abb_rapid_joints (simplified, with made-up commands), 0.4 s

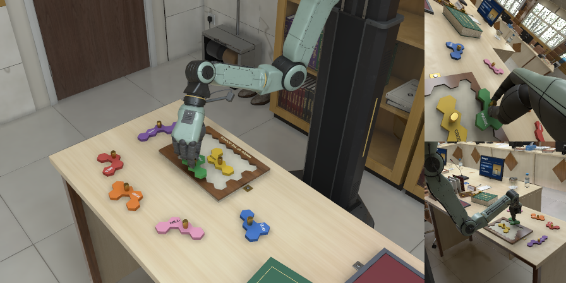R joints 9 14 99 24 -82 -38, 638 12 63, 2 1 -100, 85 53 3, 2, tips 20 40 148, 21 70 150, 9 54 75, -14 52 67. Torso joints 665. Camera 1253 882 940, -49 -62 -60, -78 63 -1
MoveAbsJ [8.9,13.9,98.6,24.2,-82.2,-37.9], v10, fine, tool0;
g_MoveTo 2.5;
Set_thumb [19.5,40.2,148.1];
Set_index [21.4,69.8,150.0];
Set_middle [8.5,53.7,75.5];
Set_ring [-13.8,52.0,67.3];
Set_torso [665.1];

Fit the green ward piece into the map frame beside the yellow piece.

MoveAbsJ [15.6,13.8,97.8,29.9,-87.1,-48.2], v150, fine, tool0;
g_MoveTo 0.3;
Set_thumb [21.1,51.2,145.1];
Set_index [23.4,58.5,146.1];
Set_middle [8.5,53.7,75.4];
Set_ring [-13.8,51.4,67.7];
